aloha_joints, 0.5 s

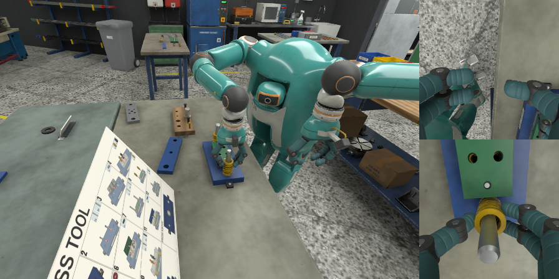R joints 102 12 -75 70 90 -90 -75, 437 119 75, -2 -4 -100, -90 44 1, 26, tips 0 -22 145, 12 21 147, -12 21 146. L joints 96 100 -73 126 -72 87 22, 348 330 176, 0 0 -100, 89 -45 0, 30, tips 0 24 130, 12 -23 131, -12 -23 131. Torso joints 471. Base. Camera 834 517 553, -51 -65 -57, -80 60 3
[1.670, 1.742, -1.280, 2.204, -1.257, 1.519, 0.376, 0.24, 0.000, 0.024, 0.130, 0.012, -0.023, 0.131, -0.012, -0.023, 0.131, 1.785, 0.211, -1.306, 1.225, 1.578, -1.577, -1.317, 0.21, 0.000, -0.022, 0.145, 0.012, 0.021, 0.147, -0.012, 0.021, 0.146, 0.471, 0.000, 0.000, 0.000]

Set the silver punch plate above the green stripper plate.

[1.670, 1.742, -1.280, 2.204, -1.257, 1.519, 0.376, 0.24, 0.000, 0.024, 0.130, 0.012, -0.023, 0.131, -0.012, -0.024, 0.131, 1.799, 0.224, -1.292, 1.233, 1.591, -1.594, -1.309, 0.38, 0.000, -0.036, 0.145, 0.012, 0.036, 0.147, -0.012, 0.036, 0.146, 0.471, 0.000, 0.000, 0.000]
